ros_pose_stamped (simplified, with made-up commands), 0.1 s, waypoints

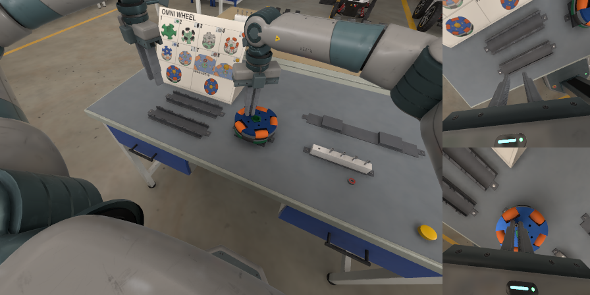R 600 166 93, 0 0 -100, 56 -83 0, 8. L 510 475 183, 0 0 -100, -30 -95 0, 35. Base. Camera 121 36 524, 54 27 -80, 45 -89 0
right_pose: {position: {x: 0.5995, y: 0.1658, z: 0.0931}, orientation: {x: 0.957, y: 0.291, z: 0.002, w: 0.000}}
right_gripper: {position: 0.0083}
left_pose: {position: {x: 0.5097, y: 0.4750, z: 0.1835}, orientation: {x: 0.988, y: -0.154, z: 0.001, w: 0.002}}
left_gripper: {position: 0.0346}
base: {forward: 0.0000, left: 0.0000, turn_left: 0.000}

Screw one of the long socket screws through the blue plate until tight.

right_pose: {position: {x: 0.5999, y: 0.1662, z: 0.0932}, orientation: {x: 0.996, y: 0.089, z: 0.001, w: 0.001}}
right_gripper: {position: 0.0000}
left_pose: {position: {x: 0.5105, y: 0.4758, z: 0.1828}, orientation: {x: 0.988, y: -0.154, z: 0.000, w: 0.003}}
